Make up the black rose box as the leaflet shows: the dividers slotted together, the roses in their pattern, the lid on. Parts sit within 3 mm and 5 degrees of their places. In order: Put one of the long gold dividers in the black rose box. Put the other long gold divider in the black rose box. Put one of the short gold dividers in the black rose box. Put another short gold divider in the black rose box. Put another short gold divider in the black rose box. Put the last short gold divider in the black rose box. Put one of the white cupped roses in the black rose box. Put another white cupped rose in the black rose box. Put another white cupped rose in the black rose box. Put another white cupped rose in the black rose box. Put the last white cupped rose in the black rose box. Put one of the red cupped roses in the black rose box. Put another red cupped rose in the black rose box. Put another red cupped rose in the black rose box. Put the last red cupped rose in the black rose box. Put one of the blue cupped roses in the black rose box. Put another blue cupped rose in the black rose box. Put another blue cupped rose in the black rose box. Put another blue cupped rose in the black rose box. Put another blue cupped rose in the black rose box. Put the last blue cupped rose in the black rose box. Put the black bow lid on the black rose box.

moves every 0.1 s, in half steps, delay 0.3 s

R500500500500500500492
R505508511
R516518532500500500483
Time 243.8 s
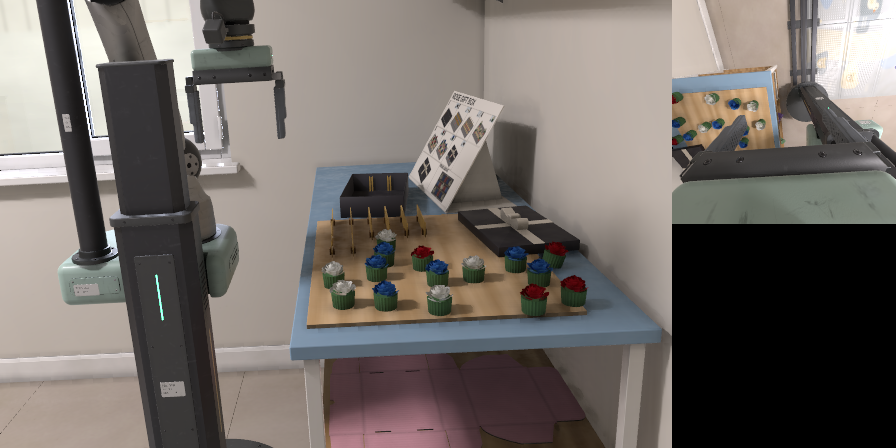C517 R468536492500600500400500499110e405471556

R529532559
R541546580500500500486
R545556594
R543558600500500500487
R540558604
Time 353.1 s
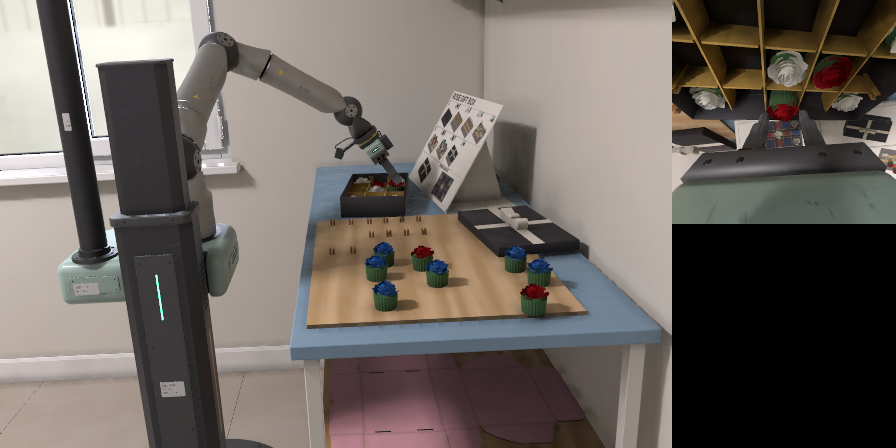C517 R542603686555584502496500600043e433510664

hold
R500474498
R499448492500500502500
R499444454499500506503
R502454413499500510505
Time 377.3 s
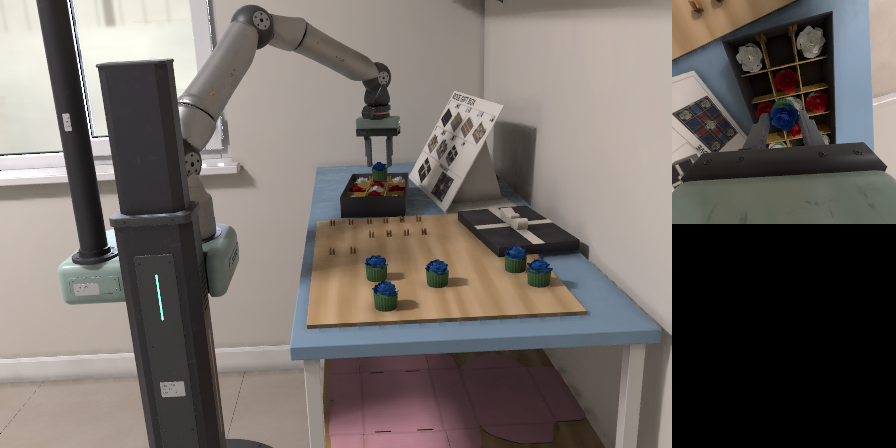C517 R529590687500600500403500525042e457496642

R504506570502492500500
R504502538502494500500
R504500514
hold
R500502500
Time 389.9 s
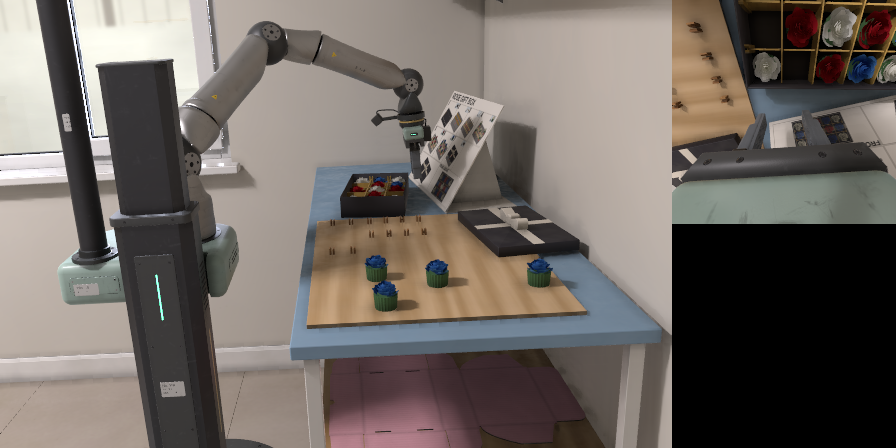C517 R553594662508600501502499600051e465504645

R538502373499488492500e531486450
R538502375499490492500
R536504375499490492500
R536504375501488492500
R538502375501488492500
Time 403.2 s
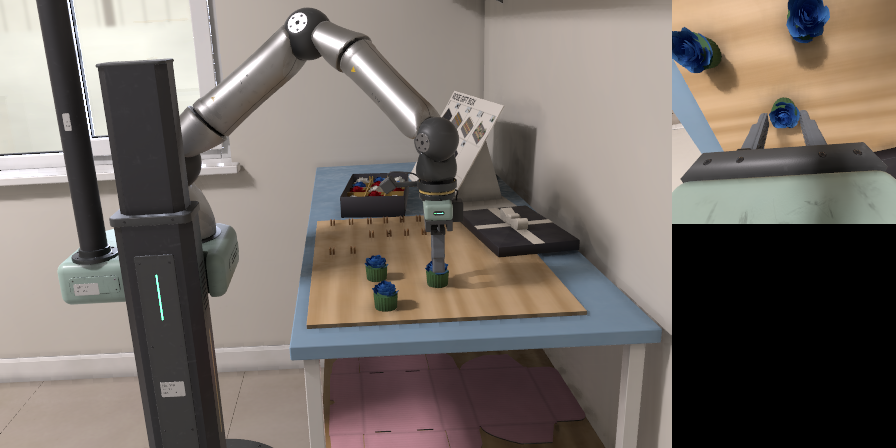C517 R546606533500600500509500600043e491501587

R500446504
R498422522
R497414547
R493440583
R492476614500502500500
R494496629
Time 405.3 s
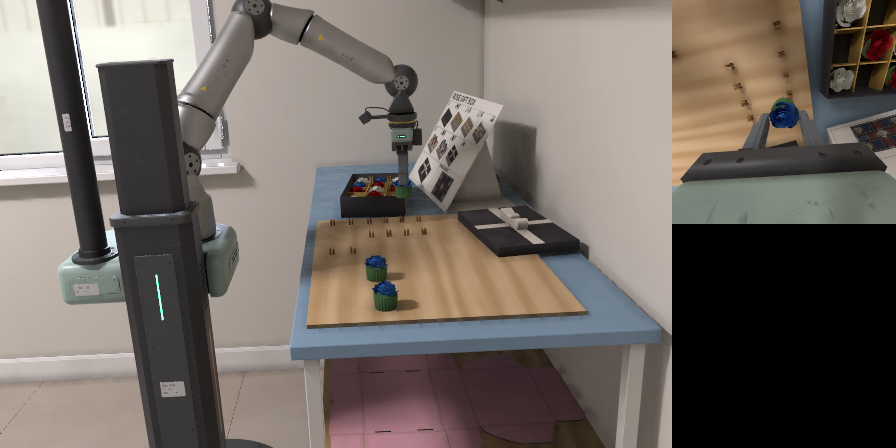C517 R540589635500600499513501599043e459491634

R493508599e495536543
R494506573
R498502540
R501500512
R500500502
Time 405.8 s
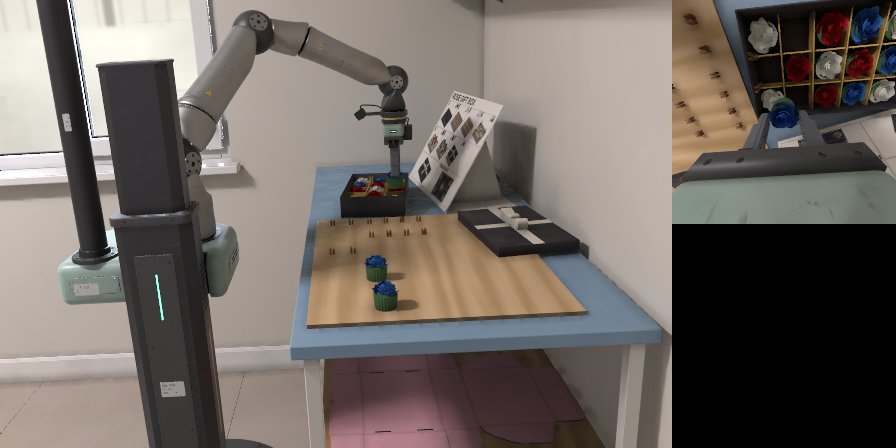C517 R538592668500600500514500599043e457500646

hold
hold
hold
R500522500
R500544500
R502558500
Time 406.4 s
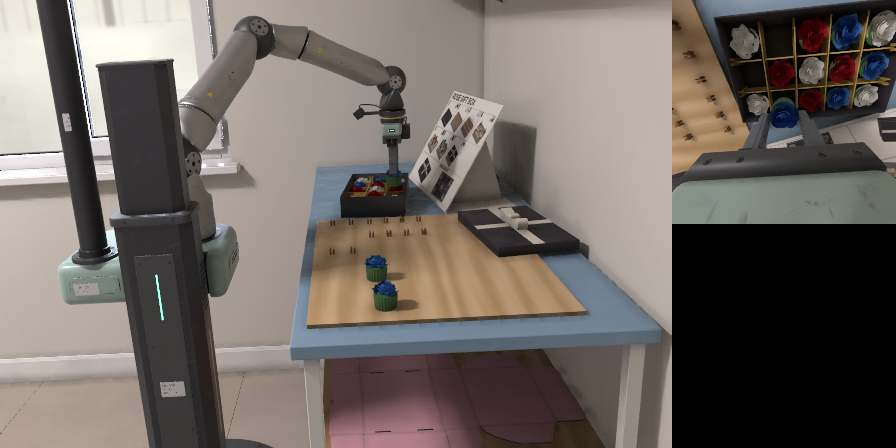C517 R538592673500600500513500599043e457502648

R502556498
R500540498
R500518500500500500503
R500506500
hold
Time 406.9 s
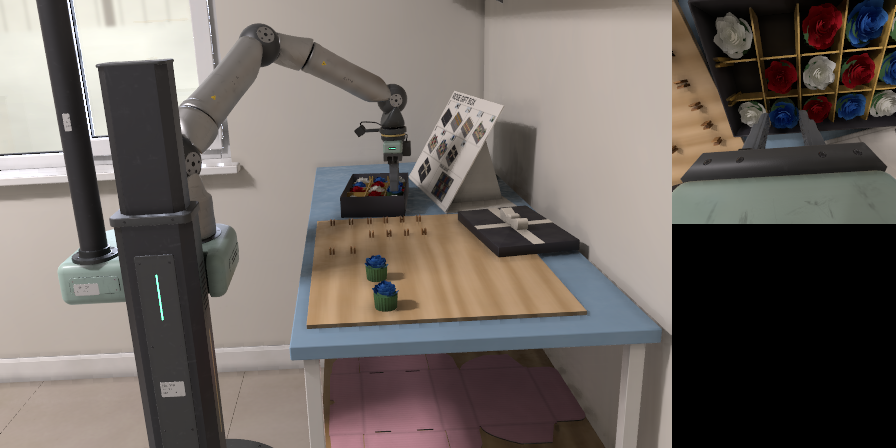C517 R538605673500600500513500599043e459506651

hold
R500474500
R499450492
R493442456500502500503
R487452417500502500505
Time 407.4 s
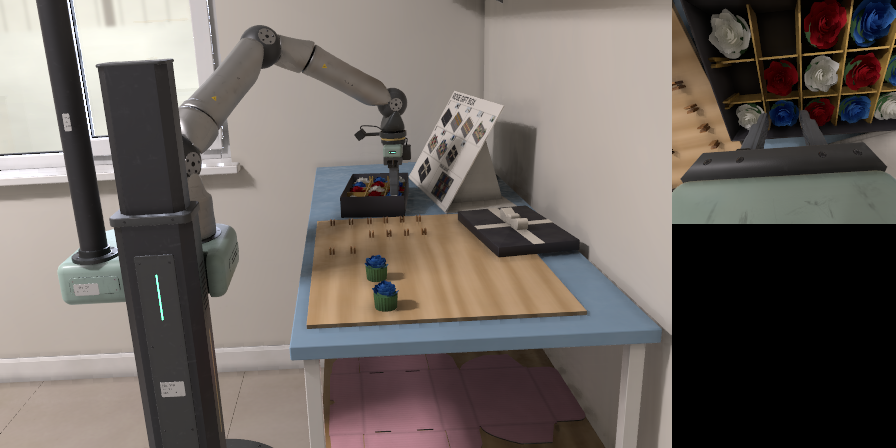C517 R538605673500600500513500599046e460507651

R484470389
R482492377e489454455
R482502375
R480502375498500500504
R480502373
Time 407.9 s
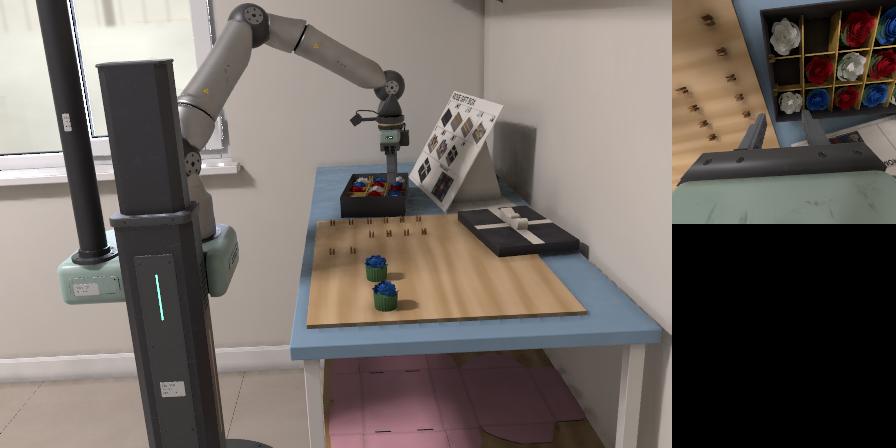C517 R535594654500600501514499599051e455495642

R480504373500502502500
R482504373
R482504375
R480504375498500500500
R482506375498500500503e515488458
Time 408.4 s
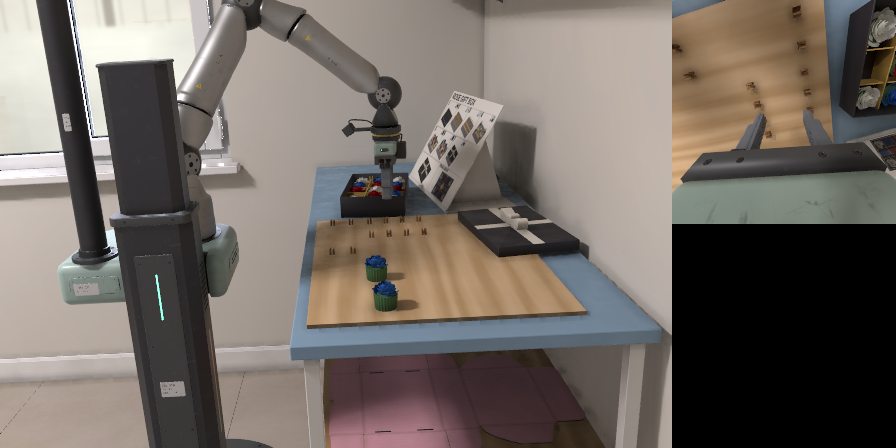C517 R530595619500600501515499599055e455485628

R482508375e519494458
R480508375500502500500e523496453
R480506375
R482508375
R482510375
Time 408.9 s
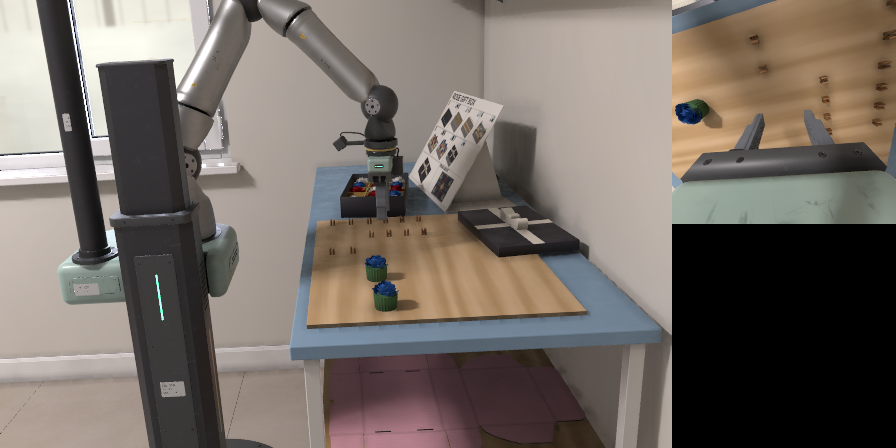C517 R525596584500600500515500599058e460481614

R483508383
R485508405498502500500
R488506429
R494504460
R498500486
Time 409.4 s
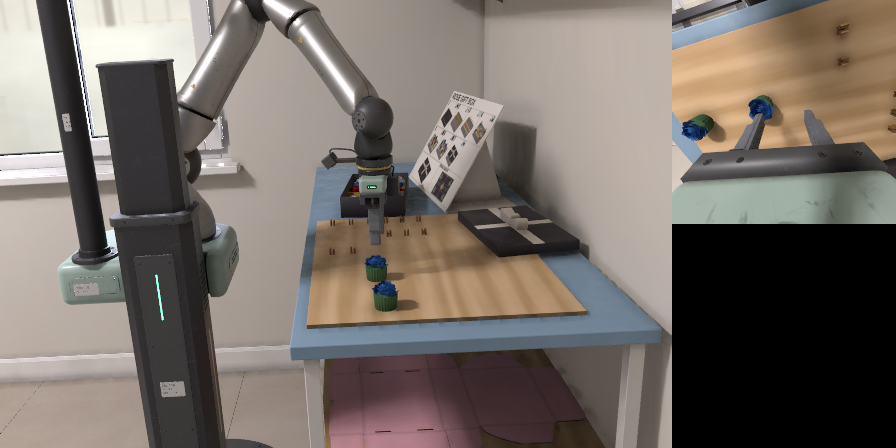C517 R520598551500600501516499599058e468482599

R502500498
hold
R500500500
hold
R500502500
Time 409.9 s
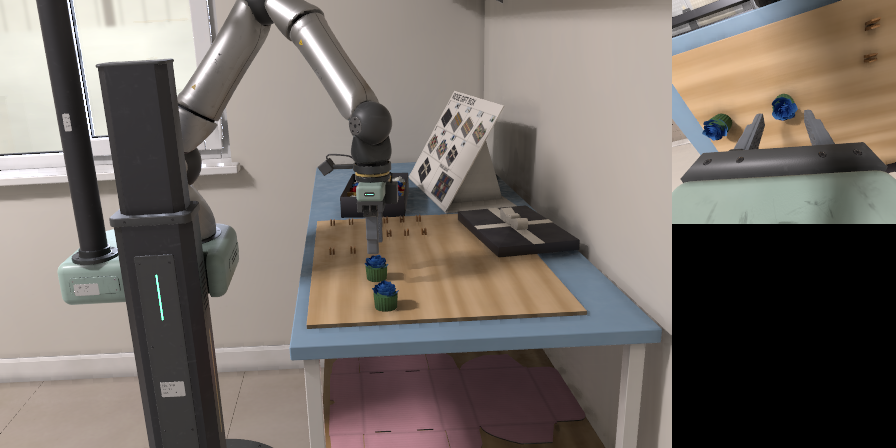C517 R518599544500600500516500599058e471483595

R500514500
R500528500
R502532500
R502528500
R500516500
hold
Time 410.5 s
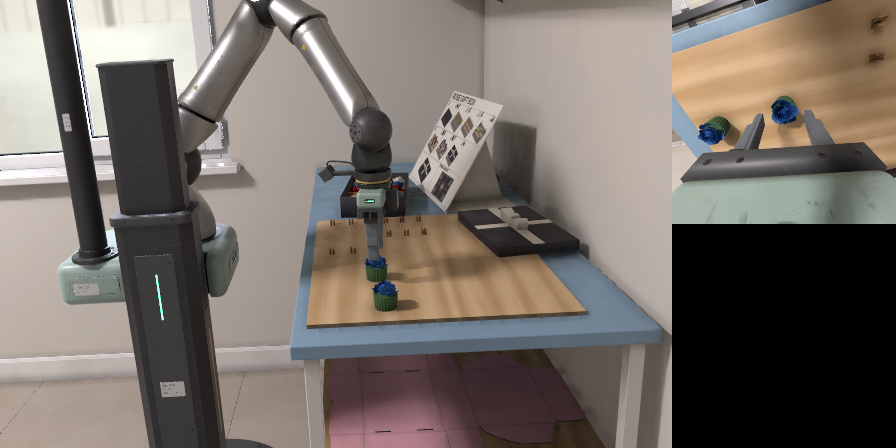C517 R518603544500600500517500599058e473484594

R500500500
R500500500500500500483
hold
hold
hold
hold
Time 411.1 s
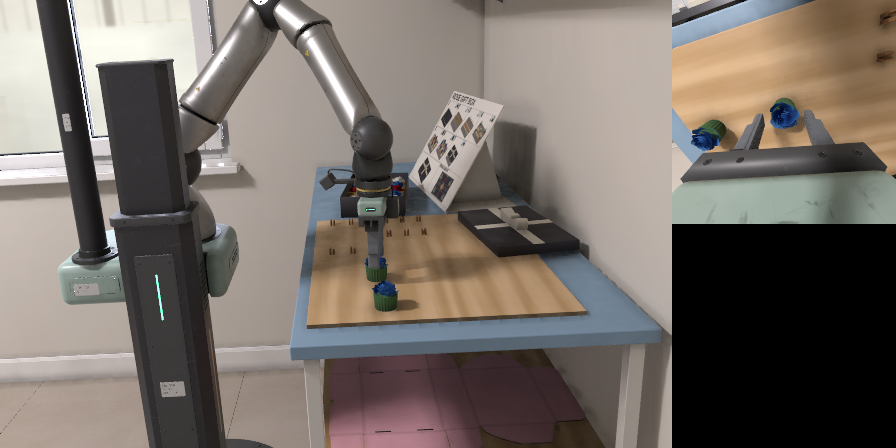C517 R519606544500600500516500599046e475486594

hold
R500476500
R500450502
R498424518
R498414538
R496438575e435468535
R496474607e442478543
